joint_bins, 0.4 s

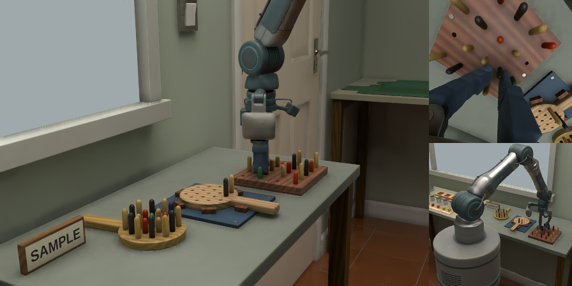R joints 24 56 92 0 32 -39, 573 -242 855, 0 0 -100, -25 97 0, 16. Torso joints 282. Base. Camera 235 839 1200, 37 -90 -25, -93 -38 -2

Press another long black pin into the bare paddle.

128 128 128 128 128 128 1 128 128 128 128
